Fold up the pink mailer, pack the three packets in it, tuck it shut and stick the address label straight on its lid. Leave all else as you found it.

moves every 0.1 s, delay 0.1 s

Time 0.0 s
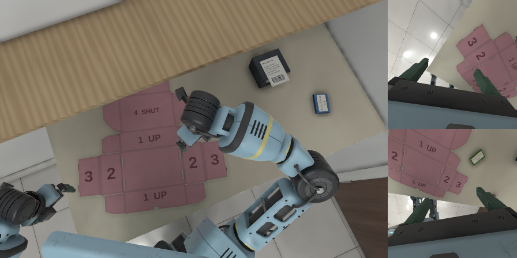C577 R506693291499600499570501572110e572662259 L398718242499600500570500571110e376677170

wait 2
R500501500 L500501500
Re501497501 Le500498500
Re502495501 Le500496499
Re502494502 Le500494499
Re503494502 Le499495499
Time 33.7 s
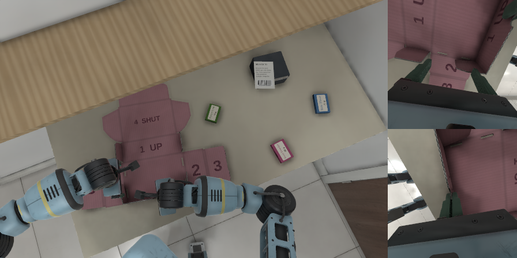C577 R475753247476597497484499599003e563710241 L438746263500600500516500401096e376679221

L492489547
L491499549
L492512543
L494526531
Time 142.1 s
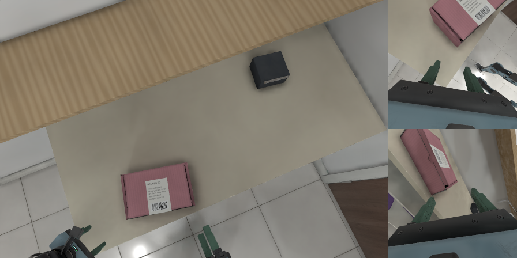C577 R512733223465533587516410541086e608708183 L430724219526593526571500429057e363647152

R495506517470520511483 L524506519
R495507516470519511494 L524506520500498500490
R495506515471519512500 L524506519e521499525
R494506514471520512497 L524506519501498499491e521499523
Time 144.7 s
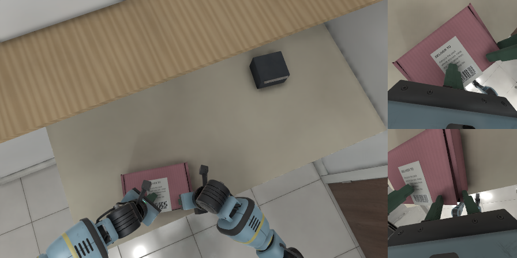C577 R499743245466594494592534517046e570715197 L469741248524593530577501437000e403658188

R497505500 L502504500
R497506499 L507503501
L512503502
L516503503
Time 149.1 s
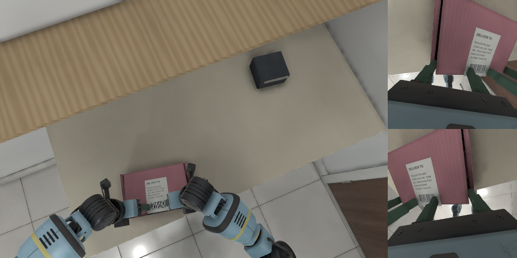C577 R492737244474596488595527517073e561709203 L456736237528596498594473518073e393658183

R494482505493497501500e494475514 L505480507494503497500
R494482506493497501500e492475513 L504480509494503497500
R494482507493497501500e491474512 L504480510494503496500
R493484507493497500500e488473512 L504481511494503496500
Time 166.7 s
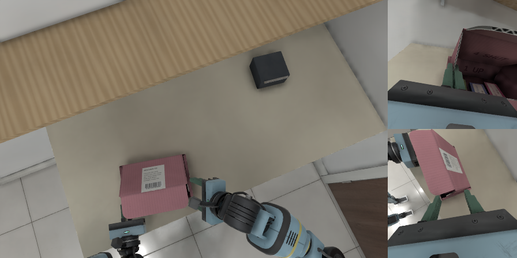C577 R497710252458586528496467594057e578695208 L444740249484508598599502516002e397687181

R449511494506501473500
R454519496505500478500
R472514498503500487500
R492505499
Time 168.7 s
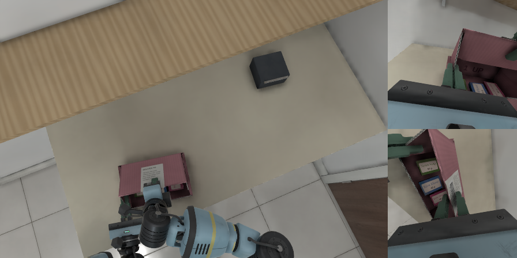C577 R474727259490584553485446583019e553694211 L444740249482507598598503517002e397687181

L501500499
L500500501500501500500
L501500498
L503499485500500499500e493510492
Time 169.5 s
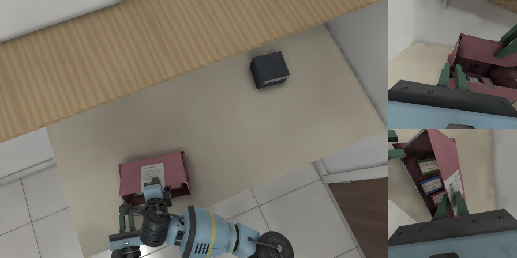C577 R474728259490584553485446583019e553694211 L445737239483508598598500517014e391691176

R500501500501500500500 L467484496481502488500e454462474
R500506496507500501500 L462491499477503485500e452457466
R501512492512500503500 L462495498476504484500e457457461
R501517490512500503500 L463497498475504484500e464460460
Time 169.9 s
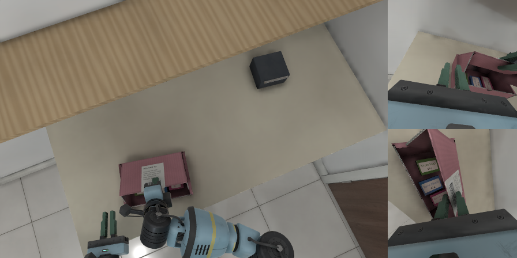C577 R474729259490581557485442580019e554695210 L433729235489534593598489516014e373677165

R502518491510500502510e509512495 L467496498477503485500e473464463
R501516491503500501500 L480496498486502490500
R501513491495500500531 L494498499495501496500
R503511489487500498500 L500502500
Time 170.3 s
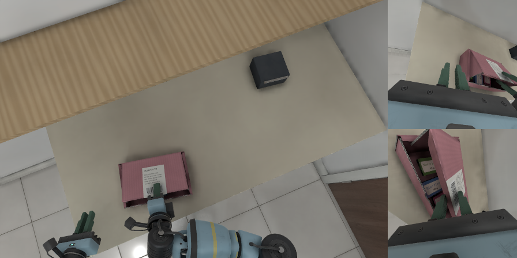C577 R475736255488573568487431572030e557700208 L420727234502561579595474517014e361663151

R504508487482500496526
R503508486482500496500 L500500501500500500500
R502510486485500497507
R502515488491500498500 L500500500
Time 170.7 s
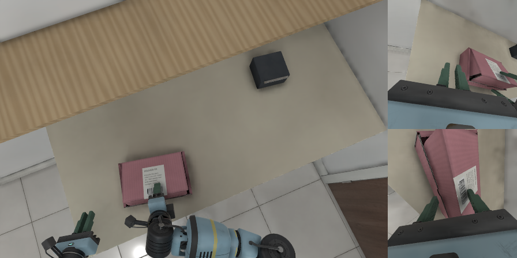C577 R476740249491586549485450585070e556700208 L420728234503562578595474517014e361663151

R501519492496500499500
R501522495
R500521498
R500514499499500500500
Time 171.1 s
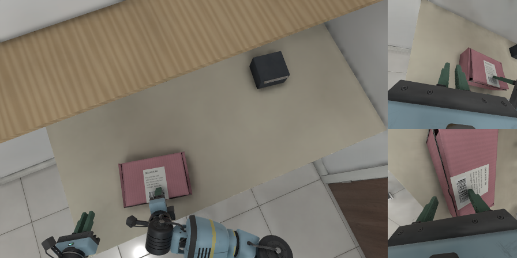C577 R477747245492590542484457589073e555703206 L420728234503562578595474517014e361663151

hold
hold
hold
R502486498 L498499498500500500515
R507471496499500500503 L497497495500500500529
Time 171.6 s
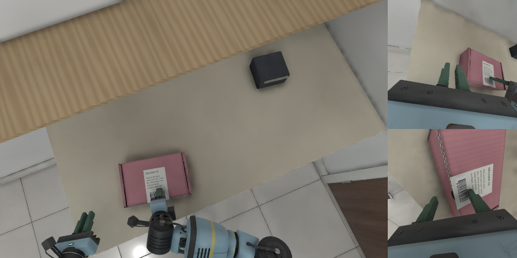C577 R477750245492591542484458589072e556704206 L420728234503562578595474517014e361663150

R522465499500500500500 L497496493
R538472500500500500507 L497497493500500500525
R550476503e546488503 L497497493
R554480505500500500504 L497496494500500500516
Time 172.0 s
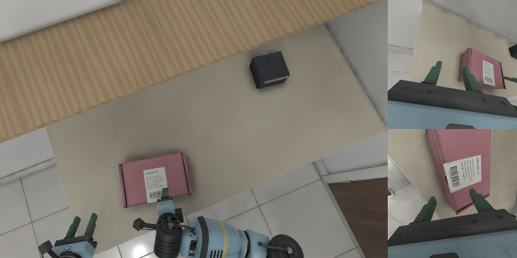C577 R486738244492591542484458589080e564701207 L419726232503562579595474517057e360663148

R556482505 L496496493
R555482504499500499504 L496496494500500500515
R555482504 L497497494
R552483504 L497497494
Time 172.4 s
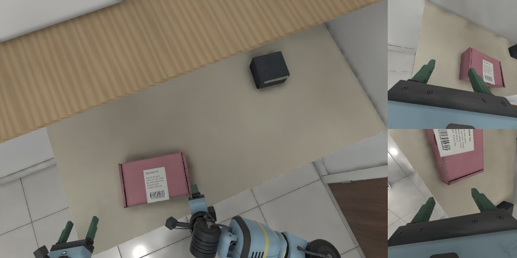C577 R509729245492591542484458589088e587696205 L417725229503562579595474517087e358662144

R533490502
hold
L499501500
R499500501
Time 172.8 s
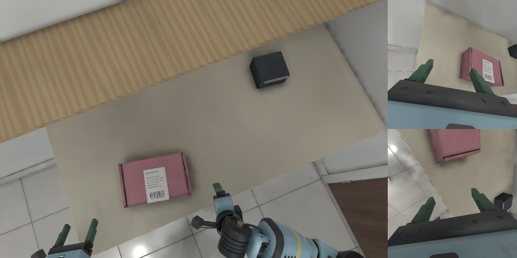C577 R524724246492591541484458589088e599692200 L417724227503562579595474517088e357662142

R496501500
R477507498
R455514496500500500496
R444517494
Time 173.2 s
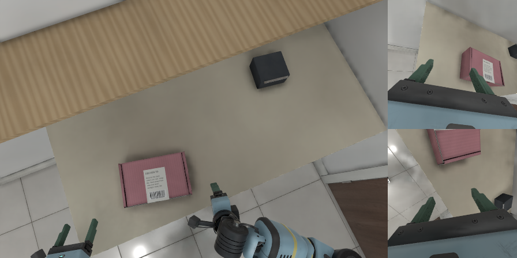C577 R520725246492591541484458589088e595693202 L417724227503562579595474517088e357662142

R443516494501500500494e449510512
R444516494e450508509
R445517494e450508505
R447519494
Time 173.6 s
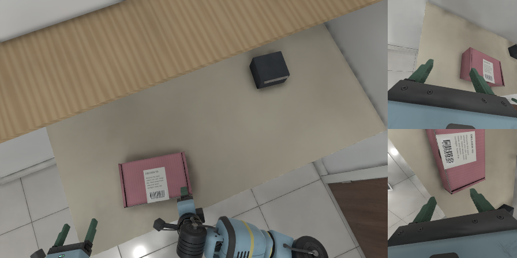C577 R493734244493591542484458589082e568699208 L416724227503562578595474517088e357662142

R453520495
R469528496
R487532499500499501500
R497529500
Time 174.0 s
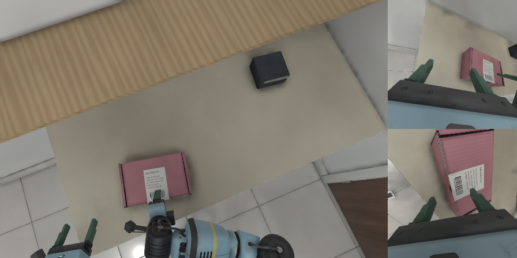C577 R476743242493591542484458589082e555702207 L416724227503562578595474517088e357662142

R500519500
R500509499
hold
R501504500499500500497
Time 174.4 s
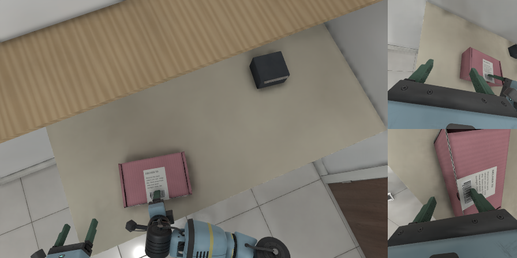C577 R475751242492590543484457589083e555705205 L416724227503562579595474517088e357662142

hold
hold
hold
hold
R501489497
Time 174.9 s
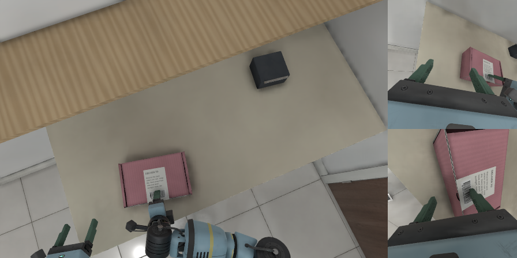C577 R475751243492590543484456588080e555705205 L416724227503562579595474517088e357662142

R504474497
R515464500499500500503
R528466502499500500504
R541472505e537486506
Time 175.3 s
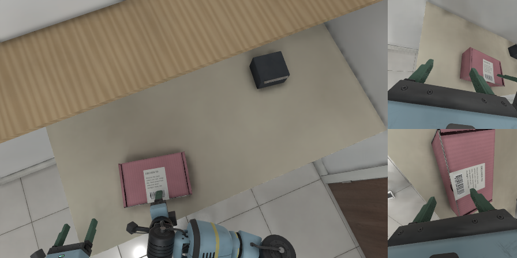C577 R481738242492590542484457589083e561701207 L416724227503562579595474517088e357662142

R549476507500500499503
R552479507
R552479507
R552479507
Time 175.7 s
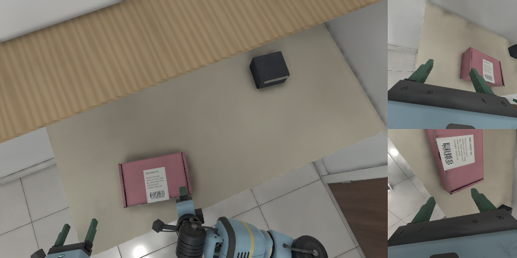C577 R501729244492590542483457589086e576697208 L416724227503562579595474517088e357662142

R548481507
R530488504
R510496501499500500503
hold
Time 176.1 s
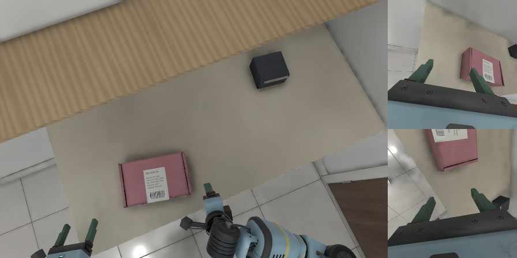C577 R517722246492590542483457589086e593692204 L417724227503562579595474517088e357662142

hold
hold
hold
hold
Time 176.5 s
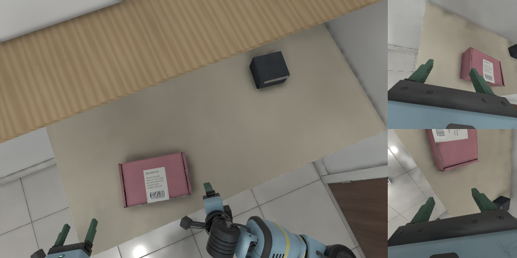C577 R517722246492591541483458589089e593692204 L416724227503562579595474517088e357662142

hold
hold
hold
hold
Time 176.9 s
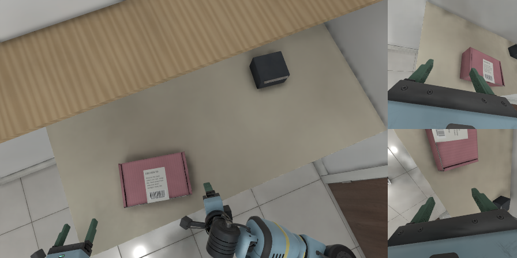C577 R517722246492591541483458589089e593692204 L416724227503562579595474517088e357662142

hold
hold
hold
hold
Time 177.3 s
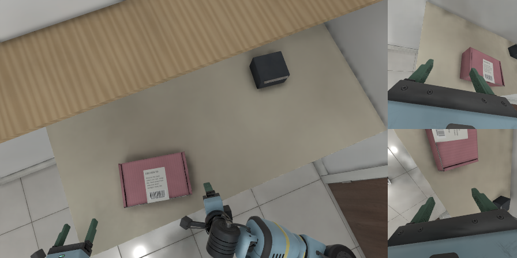C577 R517722246492591541483458589089e593692204 L416724227503562579595474517088e357662142

done
